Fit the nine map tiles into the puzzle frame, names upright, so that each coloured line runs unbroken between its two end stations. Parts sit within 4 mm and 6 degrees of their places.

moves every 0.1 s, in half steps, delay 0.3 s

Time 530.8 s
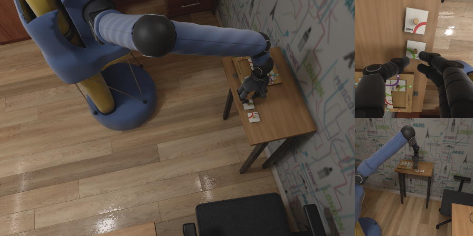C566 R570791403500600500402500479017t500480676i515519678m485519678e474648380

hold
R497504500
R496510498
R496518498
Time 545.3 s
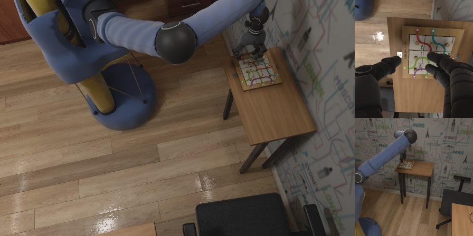C566 R568773449500600500598500520058t500459677i515540678m485540678e484658379

R474492392e437466486
R474494395e448494472
R478500408
R482500426
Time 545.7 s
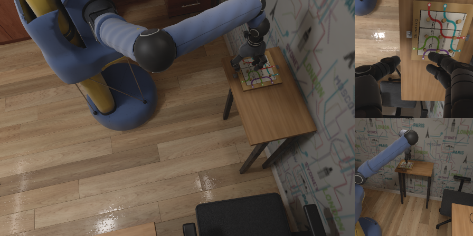C566 R564768427500600501598500520060t500458677i515540678m485540678e468652373

R487498452
R491494470
R495496486
hold
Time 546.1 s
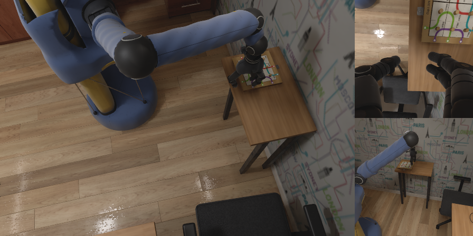C566 R560768409500600501598499520060t500458677i515540678m485540678e459654366

hold
hold
hold
hold
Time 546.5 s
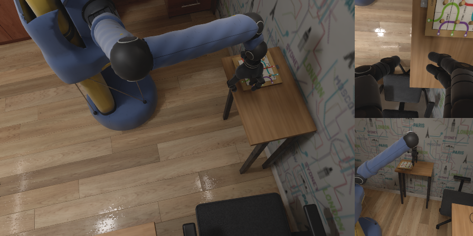C566 R559768406500600501598500520060t500458677i515540678m485540678e459654366

hold
hold
hold
hold
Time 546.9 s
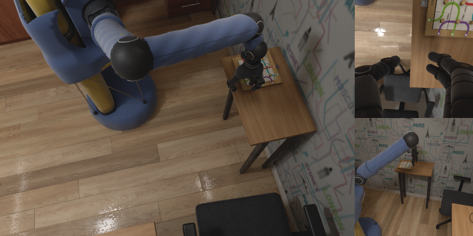C566 R559768406500600500598500520060t500458677i515540678m485540678e459654366

hold
hold
hold
hold
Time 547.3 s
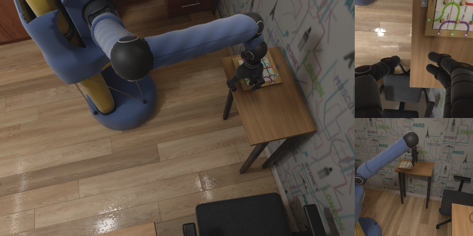C566 R559768406500600500598500520060t500458677i515540678m485540678e459654366

done
